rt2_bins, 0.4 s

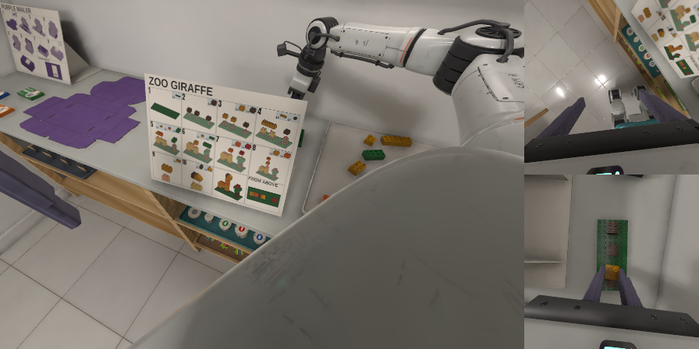R 540 -467 86, 19 13 -97, 51 -86 -1, 30. L 346 138 295, 0 0 -100, 0 -100 0, 128. Base. Head -37 52. Camera 130 -46 500, 49 -37 -78, -60 -80 0

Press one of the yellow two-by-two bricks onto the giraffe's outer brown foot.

0 182 169 120 128 127 145 214 128 128 128 128 128 128 0 128 128 128 128 128
